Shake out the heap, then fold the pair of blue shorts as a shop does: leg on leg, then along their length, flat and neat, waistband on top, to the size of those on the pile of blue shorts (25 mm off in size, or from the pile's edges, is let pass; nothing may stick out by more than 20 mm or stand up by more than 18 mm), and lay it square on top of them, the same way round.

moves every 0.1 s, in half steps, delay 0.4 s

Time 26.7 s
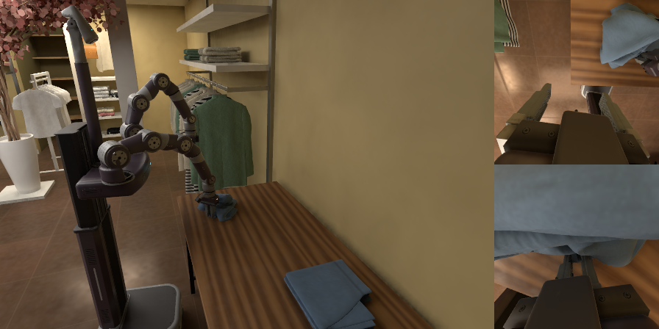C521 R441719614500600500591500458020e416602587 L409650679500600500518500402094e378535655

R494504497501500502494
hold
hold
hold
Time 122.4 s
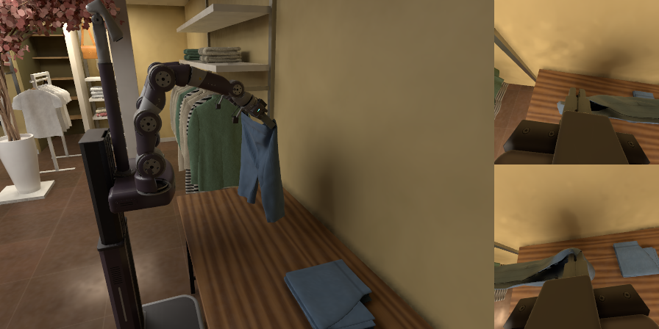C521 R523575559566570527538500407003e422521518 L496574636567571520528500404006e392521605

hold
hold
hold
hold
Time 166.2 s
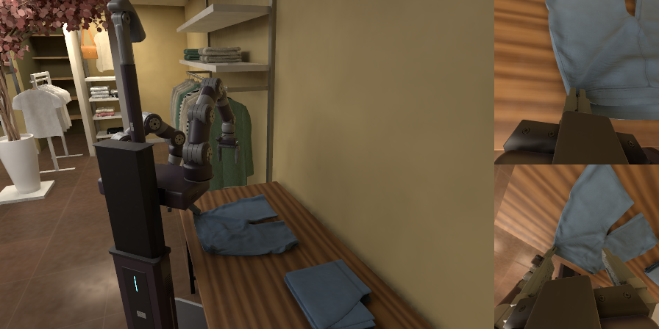C521 R468642628497599490595500468094e457537586 L427712612565574515522500403006e401603616

B500499505
L501498497500502500500 B500499504
L501498497 B500500503
hold
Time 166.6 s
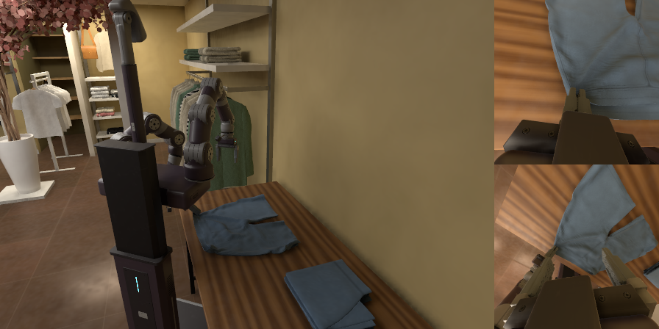C521 R466642630497599490595500470094e457537587 L427712612565574515522500403006e401603616

B500500501
hold
hold
hold
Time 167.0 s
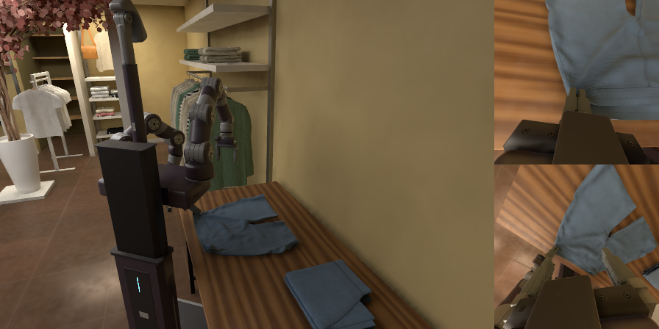C521 R466642631497599490596500471094e456537587 L427712612565574515522500402006e401603615

hold
R525526523503512496497
R554554547506524495500
R568568557508528494497 L500498500
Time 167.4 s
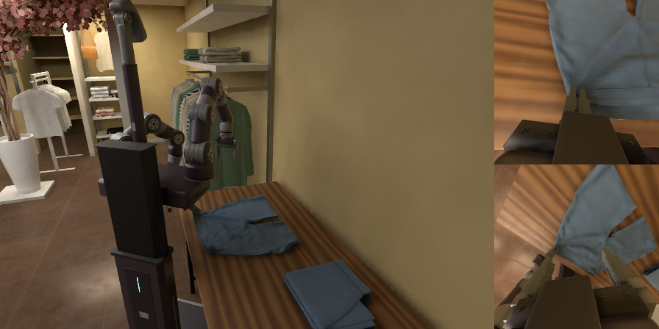C521 R465642631497599489596500471094e456537588 L427712612565574515522500403006e401603616

R567568555510528493500
R563564551512528492497
R558560547511528490500
R554560544511530490497
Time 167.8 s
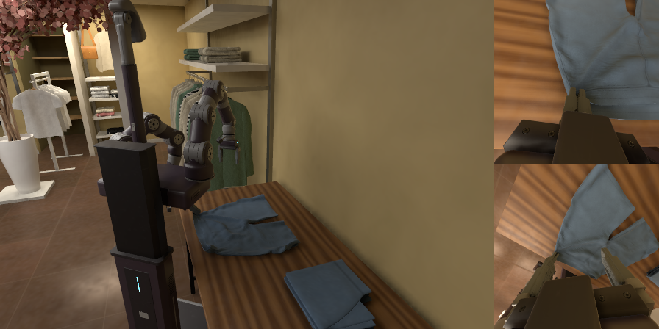C521 R470647635498600491593499464091e460542593 L426712612565574515522500403006e401603616

R554560544511530490500
R551560541510528493497
R549558538510528493500
R543556532512530492497
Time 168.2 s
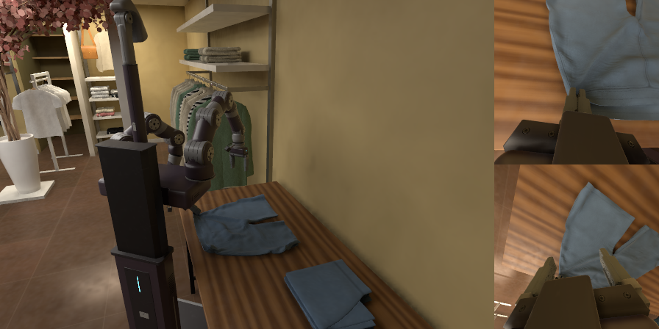C521 R484662647501600497584497445085e467555602 L427712612565574515522500403006e401602615

R540554529511528490500
R538552525511528490497
R534552523511528490500
R531552516510530493497
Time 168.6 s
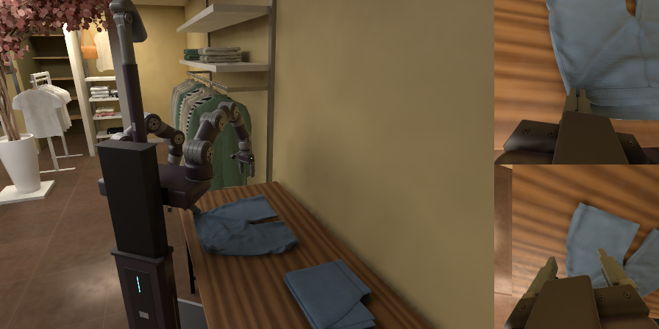C521 R495675656506600501570497429079e473569608 L427712612565574515522500403006e401602615

R527550513510528493500
R523550510508520494497
R520548508504514495500
R518546504503510496497
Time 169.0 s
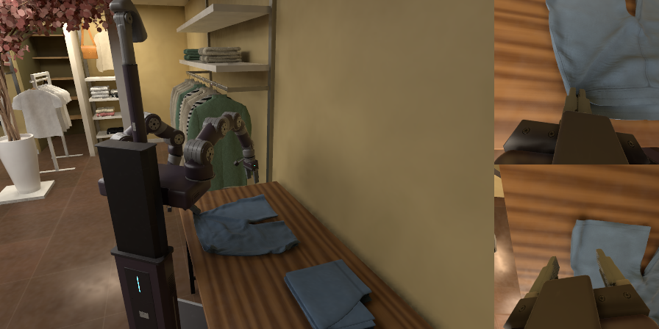C521 R504688662514599506552498414070e476585612 L427712612565574515522500403006e401602615

R515544503501510497500
R513544502501510497497
R510540502501508497500
R504524500502506499497
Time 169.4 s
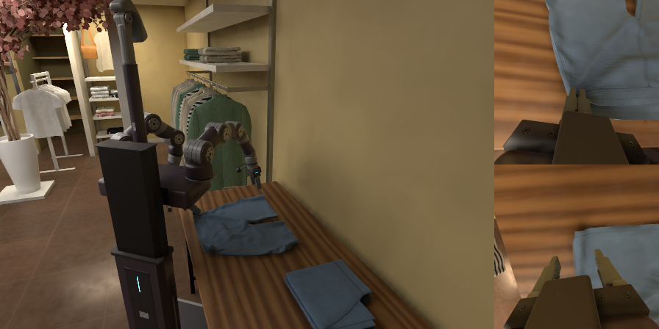C521 R509699664518598507539500408064e478597612 L427712612565574515522500403006e401602615

R499506498502502499500
R499496498502500499497
hold
R499498498502500499497
